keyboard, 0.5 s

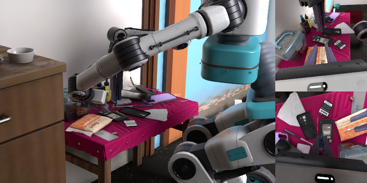R -74 631 1775, 0 100 0, -85 0 -53, 13. L -127 625 1650, 25 57 78, 95 0 -30, 30. Base. Camera 706, 1 32 95, 100 -2 0

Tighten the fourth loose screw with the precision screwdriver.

R> r9 e15 x13
